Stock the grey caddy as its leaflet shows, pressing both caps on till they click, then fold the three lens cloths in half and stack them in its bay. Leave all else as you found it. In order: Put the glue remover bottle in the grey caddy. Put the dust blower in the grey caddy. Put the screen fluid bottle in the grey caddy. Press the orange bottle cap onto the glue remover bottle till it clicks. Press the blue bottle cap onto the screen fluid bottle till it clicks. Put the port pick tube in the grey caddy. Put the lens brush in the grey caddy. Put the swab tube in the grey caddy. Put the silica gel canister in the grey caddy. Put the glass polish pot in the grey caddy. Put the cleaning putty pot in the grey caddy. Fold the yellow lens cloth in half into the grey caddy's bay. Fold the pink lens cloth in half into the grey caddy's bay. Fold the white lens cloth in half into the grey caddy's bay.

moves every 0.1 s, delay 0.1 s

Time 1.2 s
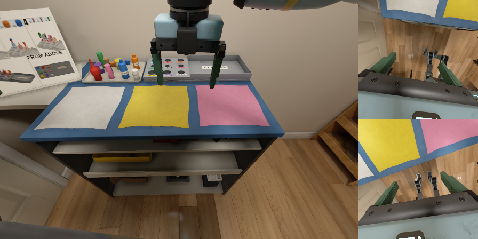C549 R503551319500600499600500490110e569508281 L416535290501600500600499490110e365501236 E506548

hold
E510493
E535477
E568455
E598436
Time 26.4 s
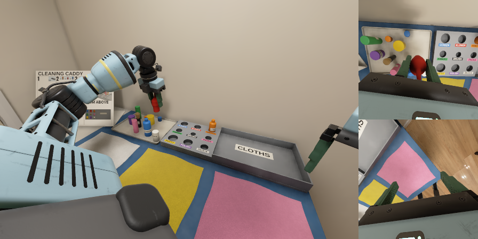C531 R569558282500600499557499418110e584515207 L473572401512598518583500444036e412545345 E555530

L541501502500494500500e530487510
L542504500500495500500e531488509
L541507498500496500500
L540511496
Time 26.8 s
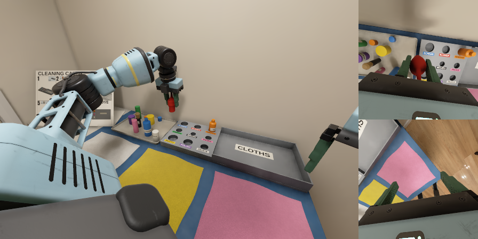C531 R569558282500600499557499418110e584515207 L492573401510598518588501452036e426538349 E555530

L539514494501498499500
L538515493501498499500
L539515493501498500500
L535518494
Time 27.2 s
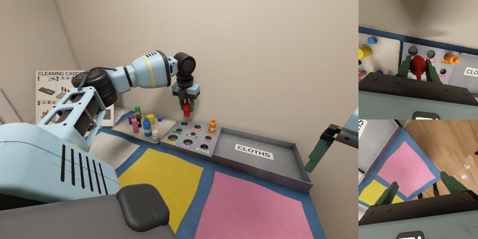C531 R569558282500600499557499418110e584515207 L507577400509598520589501455036e438536351 E555530

L527523496500499500500
L516523498
L506518499
L501511499
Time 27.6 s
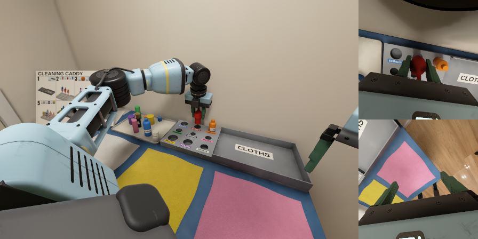C531 R569558282500600499557500418110e584515207 L521587397508598520590502457036e448536352 E555530

L499505500
hold
hold
hold
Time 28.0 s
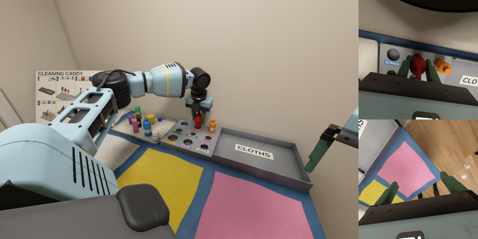C531 R569558282500600499557500418110e584515207 L521590397508598520590501456036e448537352 E555530

hold
L500500500500499500500
L500500501
L500501501
L499502501
L499503501
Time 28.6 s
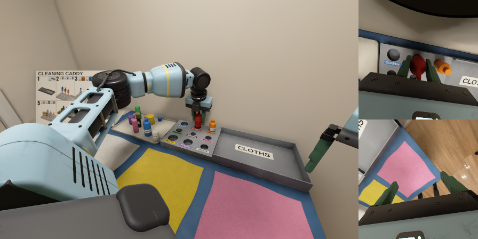C531 R569558282500600499557500418110e584515207 L521591398508598520590501457036e448537352 E555530

L500503501
L500502501
L500502500e500505501
L500503500
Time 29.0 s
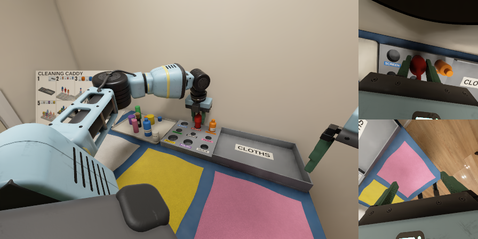C531 R569558282500600499557500418110e584515207 L521592398508598520590501457036e448537352 E555530

L500504500
L500503500
L500504500
L500505500
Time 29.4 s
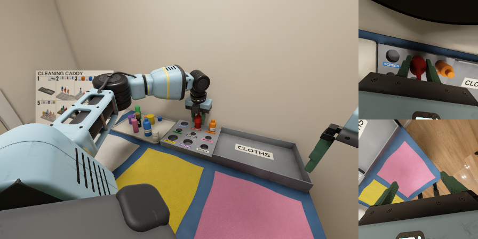C531 R569558282500600499557500418110e584515207 L521593398508598520590501457036e448539353 E555530

L500505500
L500504500
L500503500
L500502500
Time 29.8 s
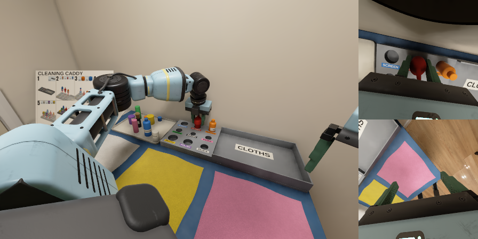C531 R569558282500600499557500418110e584515207 L521595398508598521590501457036e448539353 E555530

L500502500
L500502500
L500502500
hold
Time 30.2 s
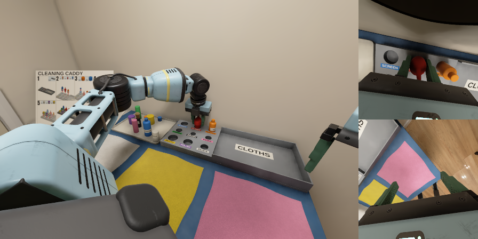C531 R569558282500600499557500418110e584515207 L521596398508598521590501457036e448540353 E555530

L500502500
hold
L500500500
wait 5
L500500500500500500520
hold
hold
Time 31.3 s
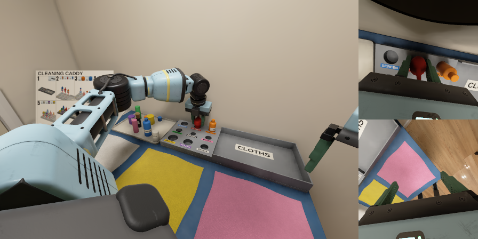C531 R569558282500600499557500418110e584515207 L521596398508598521590501457040e448540353 E555530

hold
hold
hold
L500494500
L500486500
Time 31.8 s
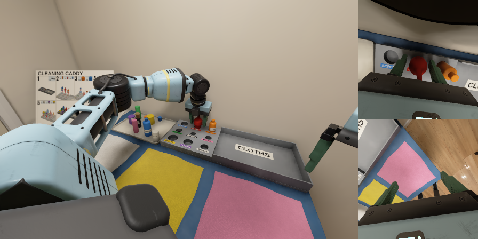C531 R569558282500600499557500418110e584515207 L521596398508598521590501457056e448540353 E555530

L500475500
L499467500
L496463499
L490464498
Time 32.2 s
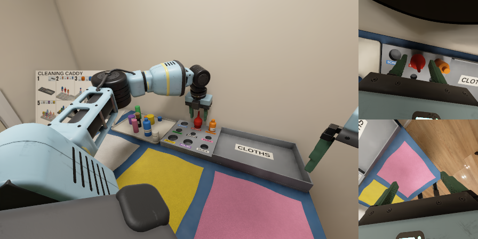C531 R569558282500600499557500418110e584515207 L521586398508598521590501457056e448536352 E555530

L478474497
L466487496
L460496495
L459500494500500500497
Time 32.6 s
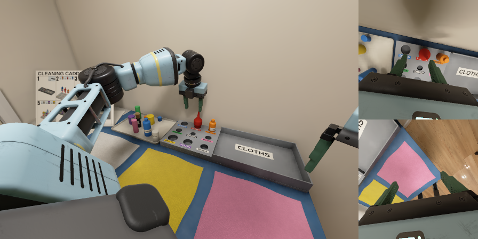C531 R569558282500600499557500418110e584515207 L512575397509598520590501457056e440533351 E555530

L460501494499500500497
L460500494
L460500494
L460500495
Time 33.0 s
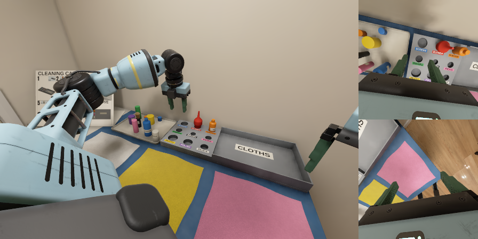C531 R569558282500600499557500418110e584515207 L494575394509598520590500457053e423539348 E555530

L460500495
L460500494
L460501494
L461501494
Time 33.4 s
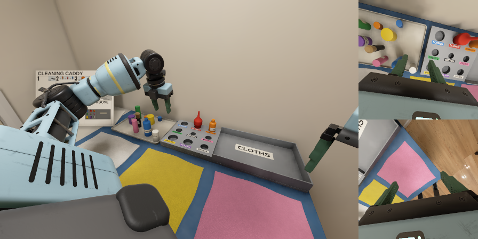C531 R569558282500600499557500418110e584515207 L476575391509598519590500457053e410548344 E555530

L465505495
L471510496e481516487
L484512498499500500500
L495512499
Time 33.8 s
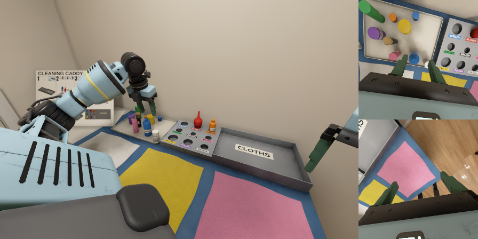C531 R569558282500600499557500418110e584515207 L461577389509598519590500457053e400557338 E555530

L500508500
hold
hold
hold
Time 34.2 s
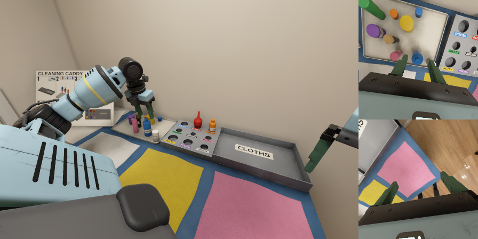C531 R569558282500600499557500418110e584515207 L460581389509598518590500457053e399558337 E555530

hold
L501503501
L501508501
L500515501
L500520501
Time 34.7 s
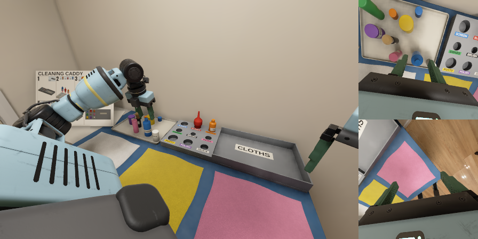C531 R569558282500600499557500418110e584515207 L460583389509598518590500457053e399558336 E555530

L501522501
L501522500
L500516500
L500510500
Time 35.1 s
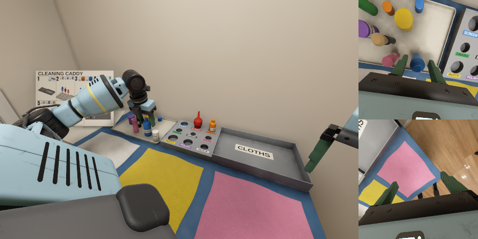C531 R569558282500600499557500418110e584515207 L460592389509598518590500457053e397561335 E555530

hold
hold
hold
L500500500501500500496
hold
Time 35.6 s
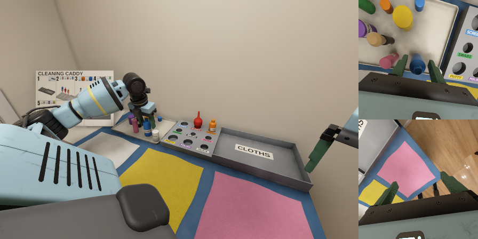C531 R569558282500600499557500418110e584515207 L460594389509598519590500457053e397561334 E555530

L500500500500500500496
L500500500499500500496
L500500500500500500496
L500500500500500500496
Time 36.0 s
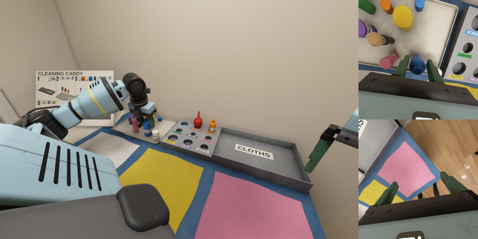C531 R569558282500600499557500418110e584515207 L460594389509598519590500457045e397561334 E555530

L499500500500500500496
L500500500500500500496
L500500500500500500496
L500500500500500500496
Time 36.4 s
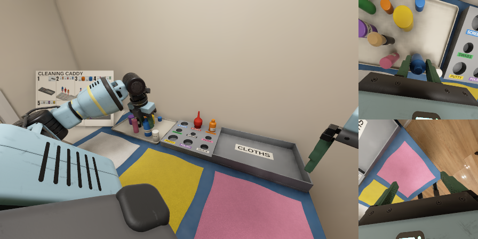C531 R569558282500600499557500418110e584515207 L460594389509598519590500457037e397561334 E555530

L500500500500500500496
hold
L500500500500500500496
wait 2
L500494500
L500487500
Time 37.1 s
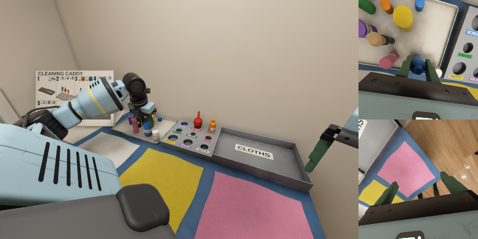C531 R569558282500600499557500418110e584515207 L460594389509598519590500457034e397561334 E555530

L501476501
L504469502
L514471505
L524478509
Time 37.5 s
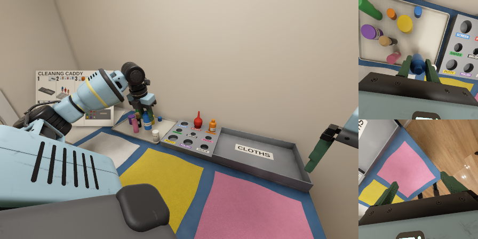C531 R569558282500600499557500418110e584515207 L462583390509598519590500457034e399559336 E555530

L532489512
L536498513
L537501513
L537501513
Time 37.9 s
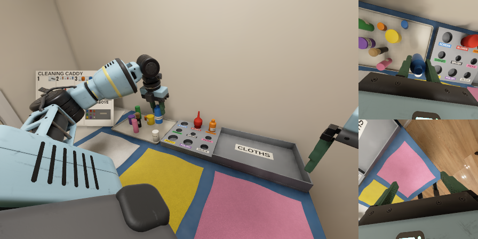C531 R569558282500600499557499418110e584515207 L476579395509598519590500457034e409549343 E555530

L537501513e530484512
L537501513
L538502512
L537502512
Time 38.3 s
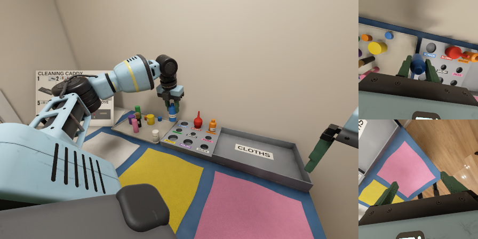C531 R569558282500600499557499418110e584515207 L492580401509598519590500457034e423541348 E555530

L531508511
L524513509
L513514505
L503512501
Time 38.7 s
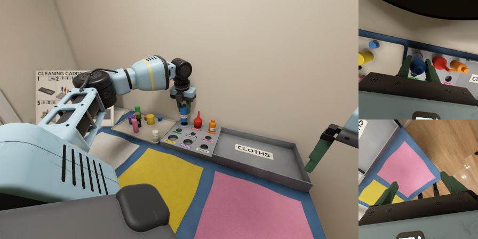C531 R569558282500600499557500418110e584515207 L504584406509598519590501457034e436537351 E555530

L499507499
hold
hold
hold
hold
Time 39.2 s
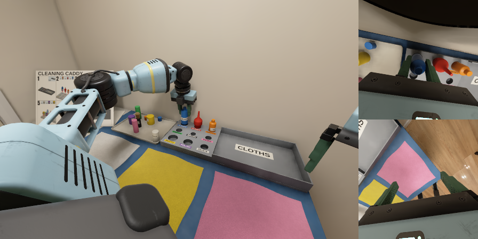C531 R569558282500600499557500418110e584515207 L504586405509598520590500457034e437537351 E555530

hold
L500500500500499499500
hold
L501500500
L501501499
hold
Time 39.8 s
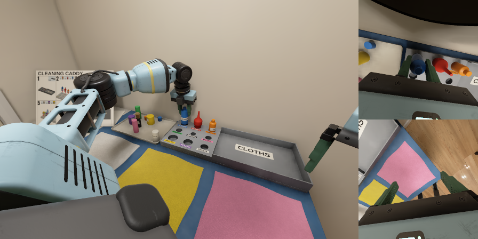C531 R569558282500600499557500418110e584515207 L505587405510598520591500458034e436538351 E555530

L499502500
L500502500
L500503500
L500503500
